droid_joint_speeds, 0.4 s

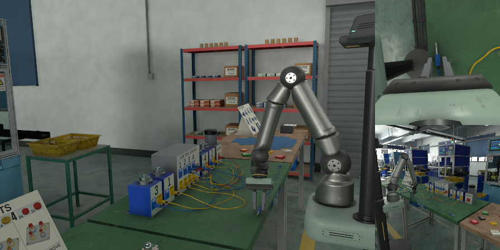R joints 4 21 1 143 51 32 -140, 329 80 21, -8 42 -90, 100 2 -7, 24. Torso joints 519. Base. Camera 52 1442 587, 40 -91 -15, -92 -40 -3

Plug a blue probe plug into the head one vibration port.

[0.01, 0.03, 0.01, 0.00, 0.03, -0.02, -0.04, 0.78, 0.001, 0.000, 0.000, 0.000]
